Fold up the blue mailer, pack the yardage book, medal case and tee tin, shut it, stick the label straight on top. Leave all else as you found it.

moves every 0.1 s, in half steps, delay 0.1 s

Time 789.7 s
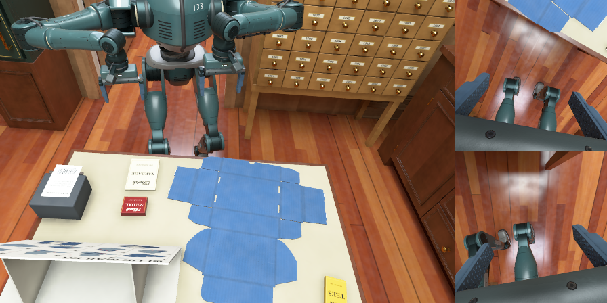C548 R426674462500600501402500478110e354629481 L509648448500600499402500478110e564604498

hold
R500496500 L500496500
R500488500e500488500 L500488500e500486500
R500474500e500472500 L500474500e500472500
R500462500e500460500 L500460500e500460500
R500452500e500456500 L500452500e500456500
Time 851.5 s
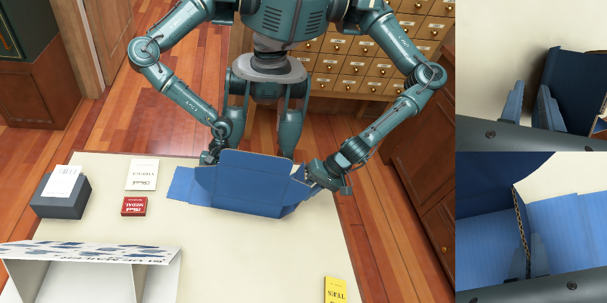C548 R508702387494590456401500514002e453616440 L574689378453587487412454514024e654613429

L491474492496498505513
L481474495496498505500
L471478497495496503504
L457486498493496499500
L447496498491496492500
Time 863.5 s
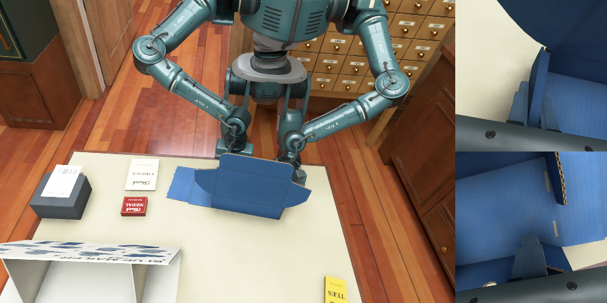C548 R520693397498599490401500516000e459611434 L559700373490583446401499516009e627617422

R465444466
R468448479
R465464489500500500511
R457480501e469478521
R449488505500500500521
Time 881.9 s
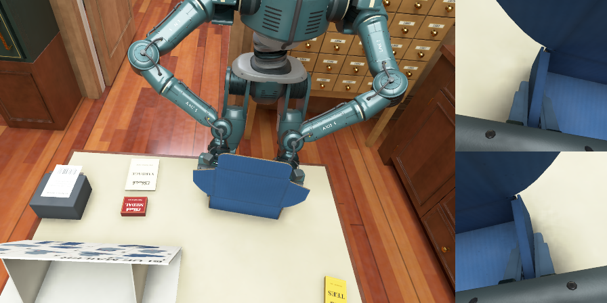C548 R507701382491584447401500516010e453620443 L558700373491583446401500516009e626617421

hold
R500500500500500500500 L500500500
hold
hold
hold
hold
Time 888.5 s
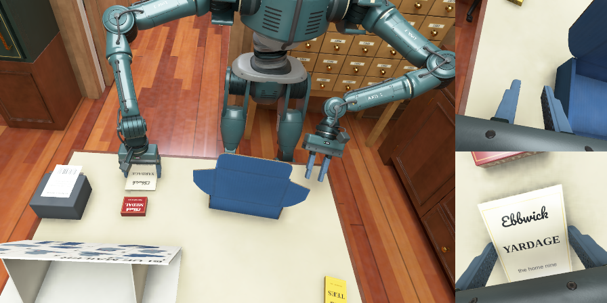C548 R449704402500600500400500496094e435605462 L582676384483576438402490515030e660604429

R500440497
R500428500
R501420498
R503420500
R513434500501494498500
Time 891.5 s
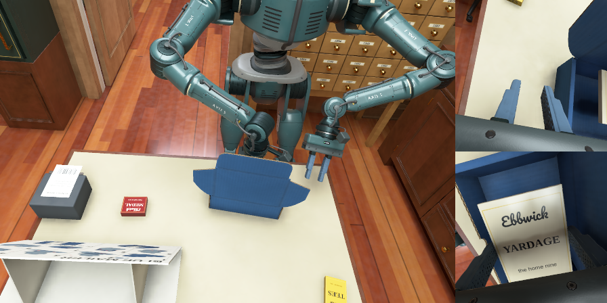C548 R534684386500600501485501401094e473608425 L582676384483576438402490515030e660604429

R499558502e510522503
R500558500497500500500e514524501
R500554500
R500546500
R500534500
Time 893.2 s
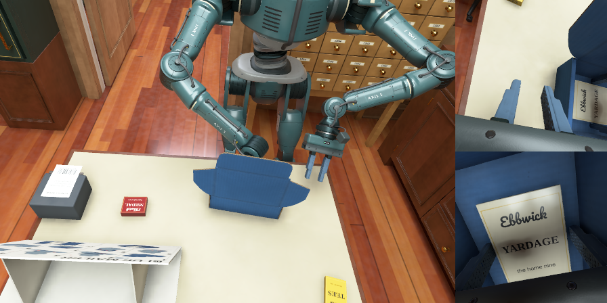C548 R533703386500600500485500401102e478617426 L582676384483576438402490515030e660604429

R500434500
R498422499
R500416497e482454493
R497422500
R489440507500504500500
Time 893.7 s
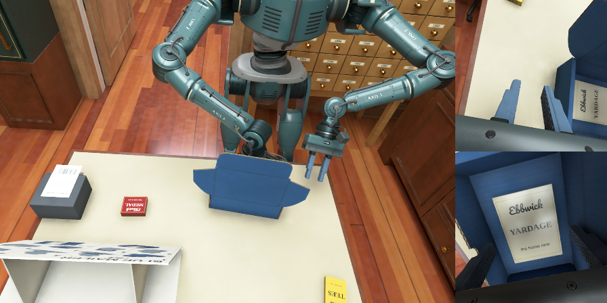C548 R533688387500600500485500401102e473609425 L582676384483576438402490515030e660604429

R474460515501512498500
R447472524501522498500
R420478535502532501500
R402482541502540501500
R396486541500544500500e417482564
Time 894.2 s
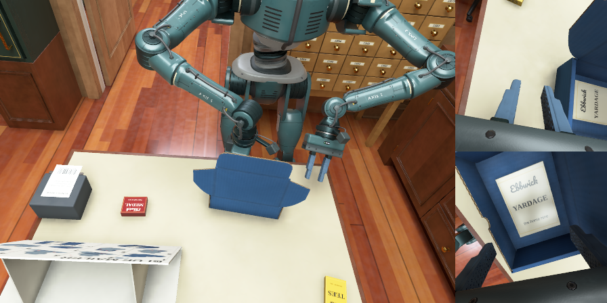C548 R523676391500600500471500404102e461603430 L582676384483576438402490515030e660604429

R393490539500544500500e417478572
R391492532500546500497
R390494521503546500500
R387496508503548500500
R388502488502548501500
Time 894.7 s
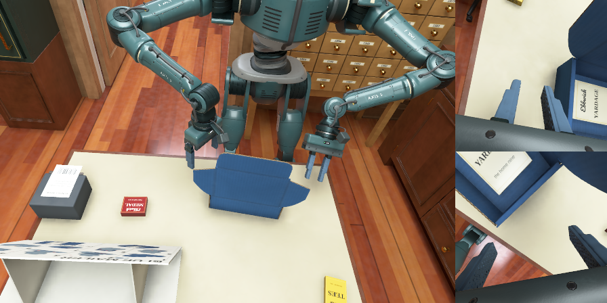C548 R495674400500600500435500424099e441599449 L582676384483576438402490515030e660604429

R392508471500548500500
R399518453500548500500
R405524442500546500500e505500491
R414530434500544500500
R419532428499542502500
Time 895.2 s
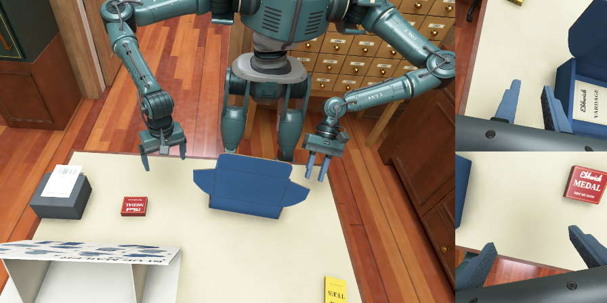C548 R468677392501600500409501458099e436598456 L582676384483576438402490515030e660604429

R429536426500538500500
R437534425500534500500
R454528439499526502500
R472520456499518502500
R486512476
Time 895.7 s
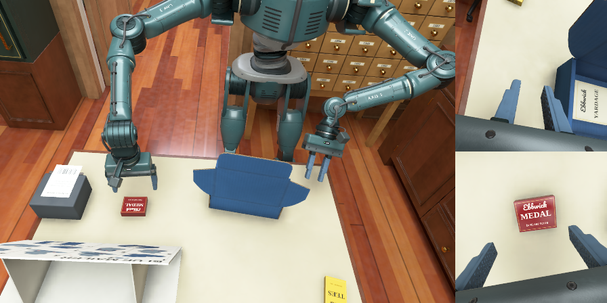C548 R450685374501600500401501490099e445604444 L582676384483576438402490515030e660604429

hold
R500500500499500502500
hold
hold
R500516497500502500500
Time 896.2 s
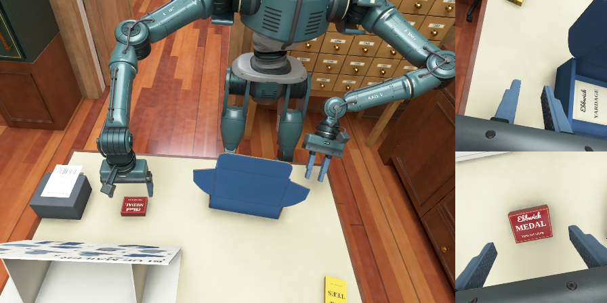C548 R449686371500600500400500494099e448605442 L582676384483576438402490515030e660604429

R500532497
R500552500500502500500
R500560500500502500500
R502558501
R500548500
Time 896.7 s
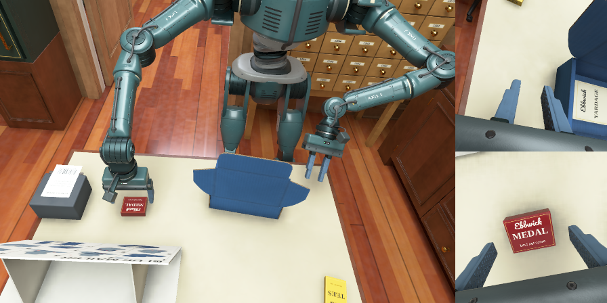C548 R448695371500600500400500495099e452611440 L582676384483576438402490515030e660604429

R500534500
R500522500
R500510500
R500504500
hold
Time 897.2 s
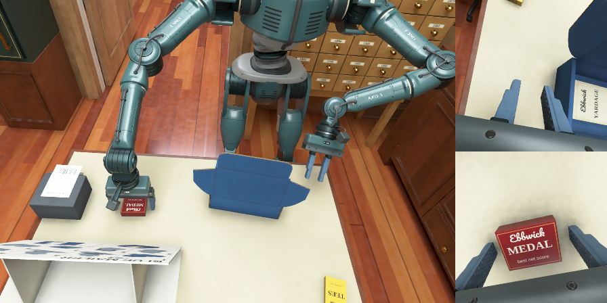C548 R448704371500600500400500496099e456615438 L582676384483576438402490515030e660604429

R500500500500500500465
R500500500
hold
hold
hold
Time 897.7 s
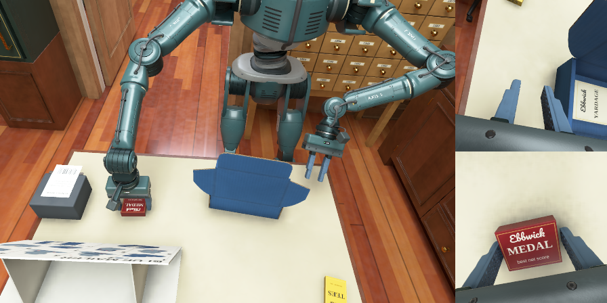C548 R448704371500600500400500496073e456616438 L582676384483576438402490515030e660604429

hold
hold
R500500500500500500493
R500500500500500500504
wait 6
R500480500
R501460498e479470506
R498438499
R500428500
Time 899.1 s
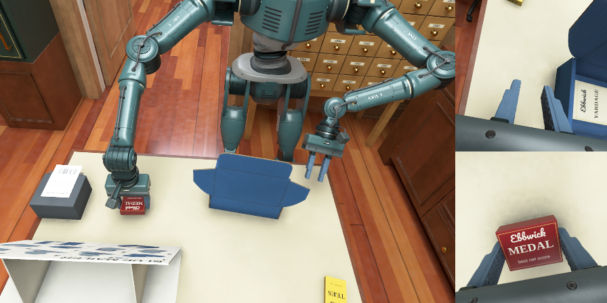C548 R449700371500600500400500496070e454613439 L582676384483576438402490515030e660604429

R500420500
R503420503
R508434512500494500500
R518450528500486500500
R538462552500474500500
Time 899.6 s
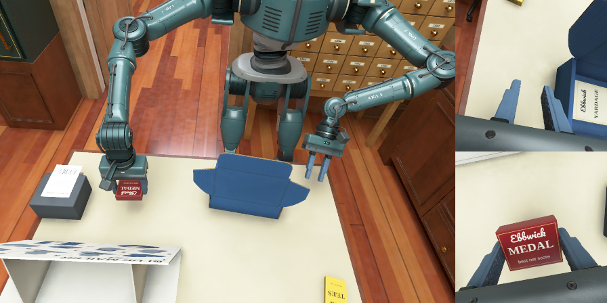C548 R449681372500600500400500494070e446603443 L582676384483576438402490515030e660604429

R555466571500462500500e457472553
R568472584502454501500e461474554
R577476586503450500500e470482546
R582482583501448498500e479486535
R587486574501448498500e488490521
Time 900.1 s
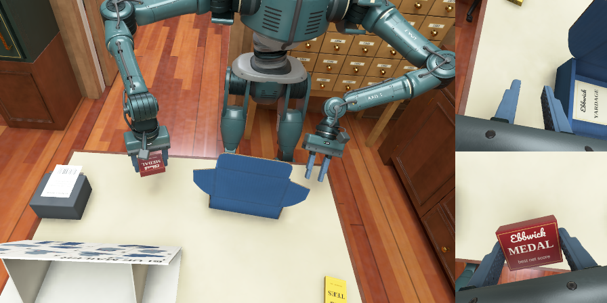C548 R464673390499600500408499461070e436597456 L582676384483576438402490515030e660604429

R598492557500446500500
R606500538500444500500
R612506515503444500500
R615514496503444500500 L500500500
R613520479500446500500
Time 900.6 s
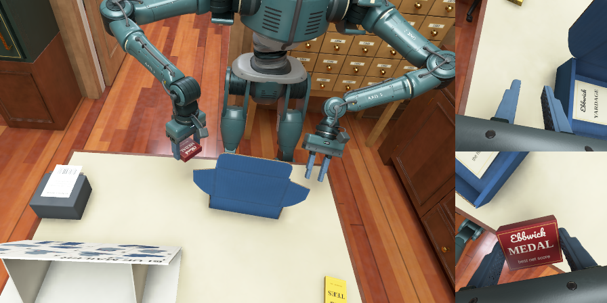C548 R489671402500600500437500423070e437597453 L582676384483576438402490515030e660604429

R609524468498450499500
R601526459498456499500e579518423
R592526454500460500500e579516433
R570522459500470500500e568514449
R548516470498480499500e547512468
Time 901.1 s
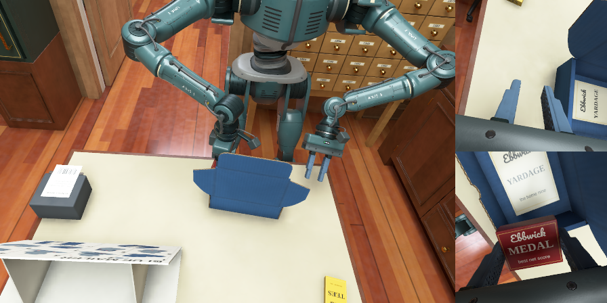C548 R516678394499600500475500403070e456602434 L582676384483576438402490515030e660604429

R523510485498490499500
hold
hold
R500498500
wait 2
R498518499
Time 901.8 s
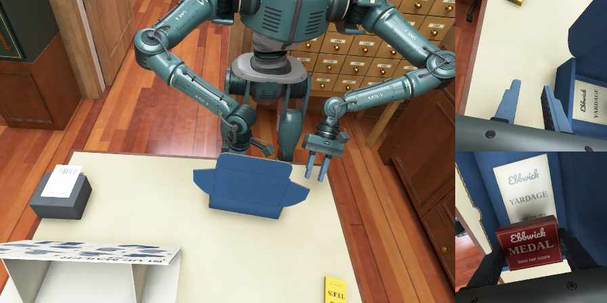C548 R522680390500600500485500401070e462604429 L582676384483576438402490515030e660604429

R498540499
R499558502
R500564500
R500564500
R502558501
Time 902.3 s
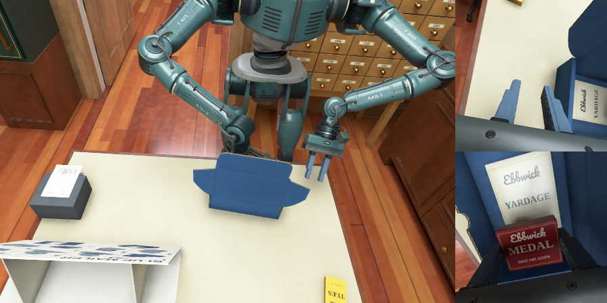C548 R522691390500600500485500401070e464609429 L582676384483576438402490515030e660604429

R499542502
R500528500500500500510
hold
R500504500
hold
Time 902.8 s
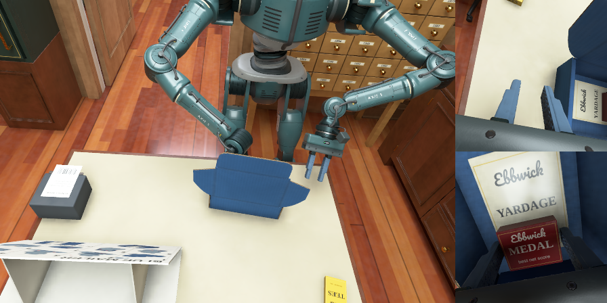C548 R522701390500600500485500401080e467615430 L582676384483576438402490515030e660604429

hold
hold
R500482500 L517502488503500500505
R500462500e490474497 L536506472504498498513
R500442500 L561508454508498496500
R502430501 L578512443512498495509
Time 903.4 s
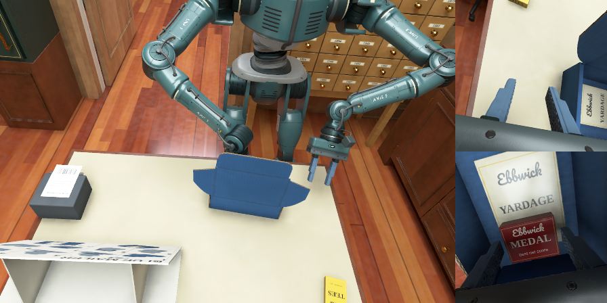C548 R522696390500600500485500401080e466612430 L586677381484578439401490514043e661603430

R500412500 L589512436514498493500e521464509
R500398500498504499491 L592514433515498494510e509466502
R500394503493518496500 L591512430515496494500e503474500
R502396507488532495477 L592514433514496493510e498482496
R502402510484546494500 L592514433514498493500e489488488
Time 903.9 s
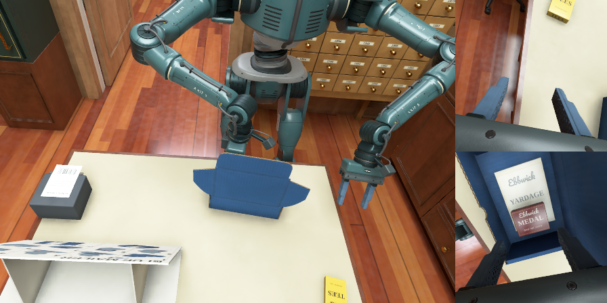C548 R522671390501600496476497403067e460601430 L610680363490586450401494510065e666596432

R501412511479552493483 L592514433514498493509
R501420511478554492500 L589510433514496493500
R504430511481552492492e483470512 L582512441514498493504
R504448508487540494500e495474503 L566510451511498496500
R502466504490528497500 L548508464508498496500
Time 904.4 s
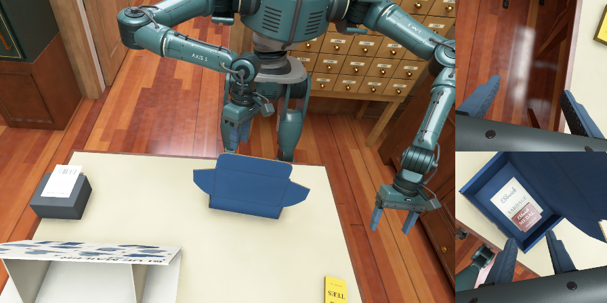C548 R523650393501597477436483425040e453593434 L632683346496592460400499508083e661596429

R499486504496514499500 L525506482
R499494502498506499500
hold
hold
R501500498
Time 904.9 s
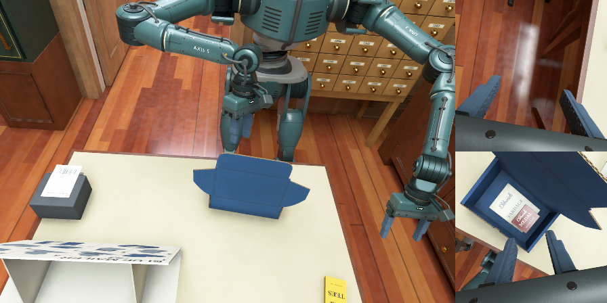C548 R523647394500597474429482432040e453591435 L637684343497593463400500507083e658599428

hold
B503498498
B510492491
B521483481
B531475472
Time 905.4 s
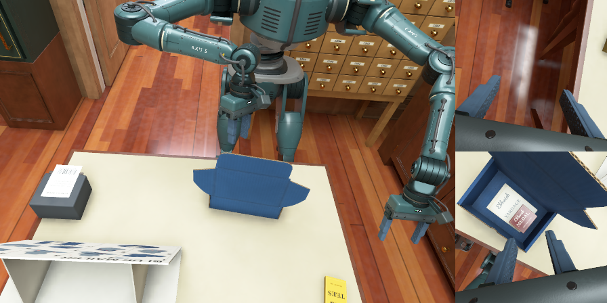C548 R520646392499597474428481433040e451591434 L633684340496593462400500508083e657599425

B537470466
B539468464
B537470466
B531475472
B521483481
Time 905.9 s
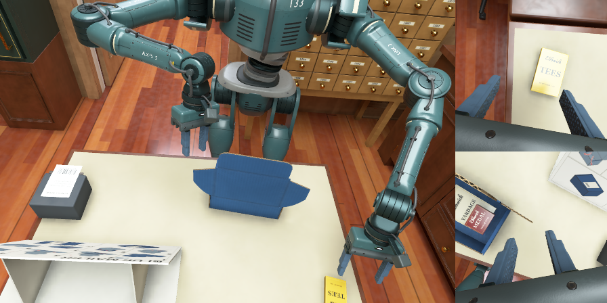C548 R490647379497597474420482442040e428591429 L596684314492593464402500520083e631599397

B510491490
hold
hold
hold
hold
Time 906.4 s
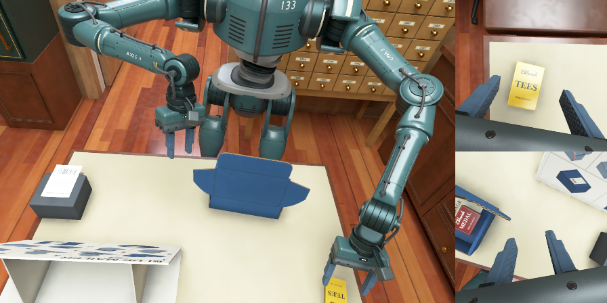C548 R484647377496597474419482444040e421591429 L588684309491593464403500523083e623599389

hold
hold
hold
L502514501
L505532504
L505550507500502500500
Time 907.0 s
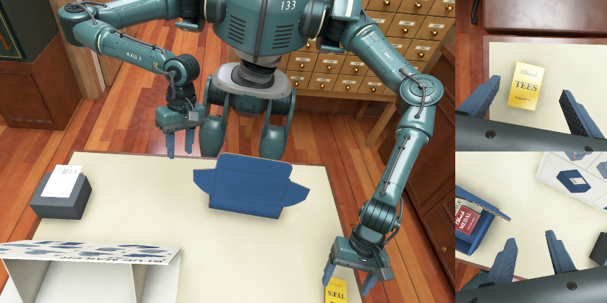C548 R484647377496597474419482444040e421591429 L588685309491593464403500523083e623600389

L503560505
L503558503
L502548501
L500532500
L500520500
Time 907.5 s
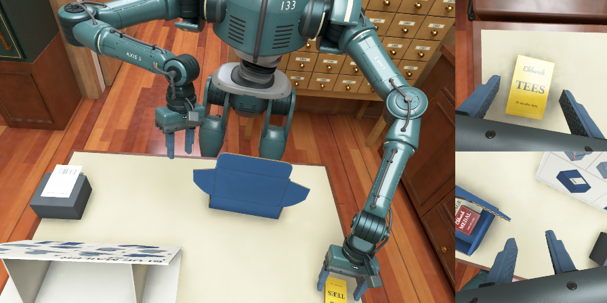C548 R484647377496597474419482444040e421591429 L589699310491593464403500524083e619609390

L500510500
hold
hold
L501500498500500500466
hold
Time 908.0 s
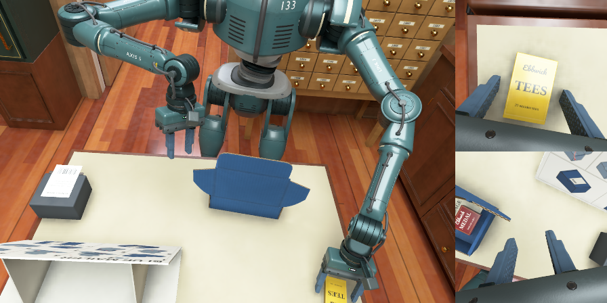C548 R484647377496597474419482444040e421591429 L589701310491593464403500524083e617611390

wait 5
L500500500500500500494
hold
hold
hold
hold
L500482500
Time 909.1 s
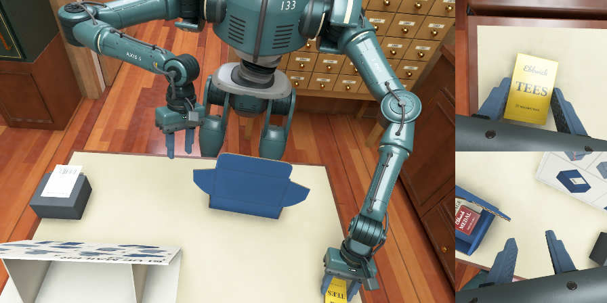C548 R484647377496597474419482444040e421591429 L589701310491593464403500524054e617611390

L499462502
L500442500e524452496
L499432502
L500422500
L500422503
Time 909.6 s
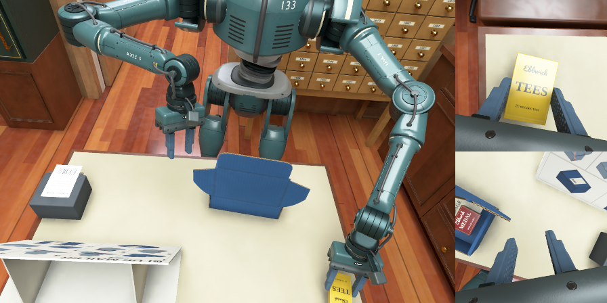C548 R484647377496597474419482444040e421591429 L589691310491593463403500524054e622603389

L504436511500504500500
L508454528500510500500
L520468555500518500500e561464530
L526470581500526500500
L530476599502534501500
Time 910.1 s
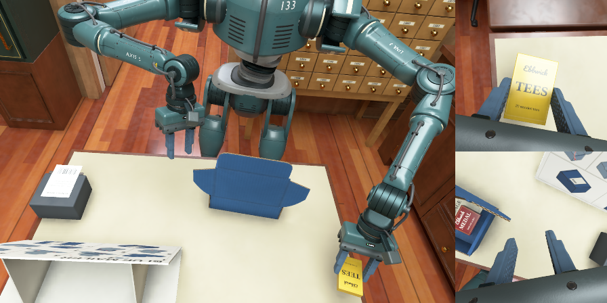C548 R484647377496597474419482444040e421591429 L591676316489593464405500530054e633592393

L530478608502538501500
L529484609502538501500e580486579
L528486611503540500500e569492577
L525488611501542498500e562496585
L521492613500542500500e557504588
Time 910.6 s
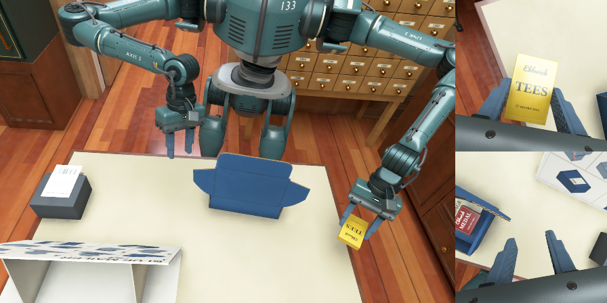C548 R484647377496597474419482444040e421591429 L598670343478593469419500559054e654588412

L511494613502546501500
L499494608502548501500
L472500596500550500500
L446506585501552498500
L420512566503550500500
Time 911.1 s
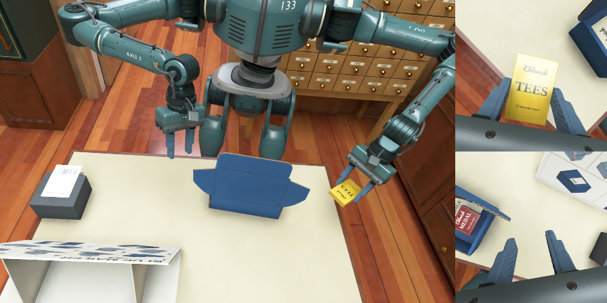C548 R484647377496597474419482444040e421591429 L599669371468592480449501586054e666590432

L403514552502546501500e471496432
L394516537500540500500e453494412
L392516528500536500500e442496403
L391518519502534501500
L392518512499532502500
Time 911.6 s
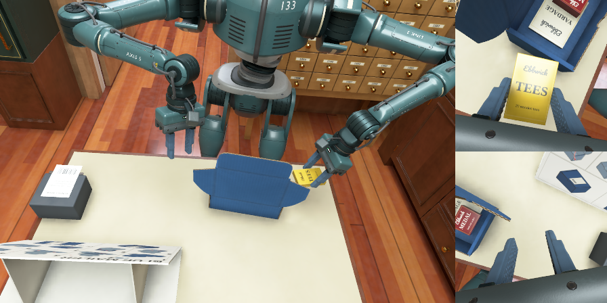C548 R484647377496597474419482444040e421591429 L575673384463593495487500599054e656589415

L394518509499528502500
L402518505500524500500e412510428
L421514502500520500500
L443510500500514500500
L472506500499508502500
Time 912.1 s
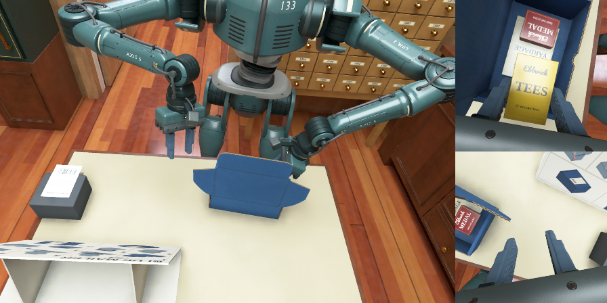C548 R484647377496597474419482444040e421591429 L549677386463593504511500599054e635592395

hold
hold
hold
hold
hold
L500518500
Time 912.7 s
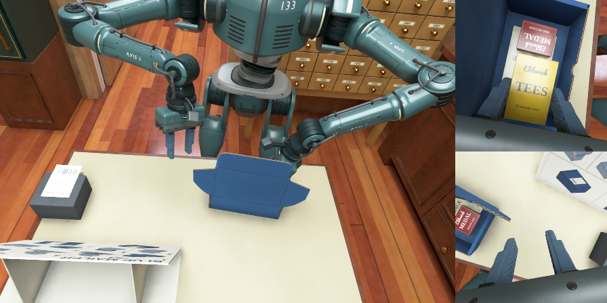C548 R484647377496597474419482444040e421591429 L545678386463593505515501599054e632593393

L500540500
L500558500
L500562500
L502564501
L502558501500500500500e483528496
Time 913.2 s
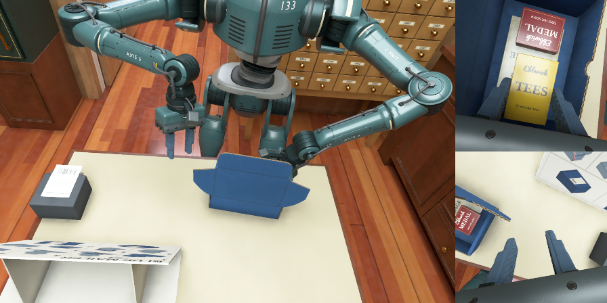C548 R484647377496597474419482444040e421591429 L545690386463593505515500599054e629599392

L500544500
L498528499500500500511
L500514500
hold
hold
